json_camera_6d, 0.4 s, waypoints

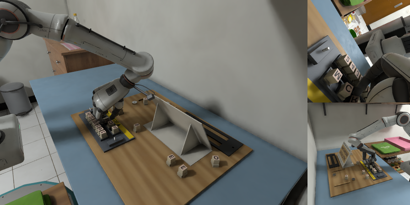R -207 70 811, -26 61 75, -81 28 -51, 13, tips 21 41 177, 25 88 178, 6 62 105, -14 57 94, -31 55 85. Base. Camera 511, 0 -87 -49
{"arm": {"position": [-0.207, 0.070, 0.811], "rotation": [0.524, 0.741, -0.419, -0.811, 0.285, -0.512], "gripper": 0.013, "thumb": [0.021, 0.041, 0.177], "index": [0.025, 0.088, 0.178], "middle": [0.006, 0.062, 0.105], "ring": [-0.014, 0.057, 0.094], "little": [-0.031, 0.055, 0.085]}, "base": [0.000, 0.000, 0.000]}

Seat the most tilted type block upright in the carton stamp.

{"arm": {"position": [-0.208, 0.072, 0.812], "rotation": [0.527, 0.740, -0.419, -0.811, 0.290, -0.509], "gripper": 0.014, "thumb": [0.021, 0.041, 0.176], "index": [0.026, 0.092, 0.178], "middle": [0.003, 0.062, 0.106], "ring": [-0.014, 0.057, 0.094], "little": [-0.030, 0.055, 0.085]}, "base": [0.000, 0.000, 0.000]}
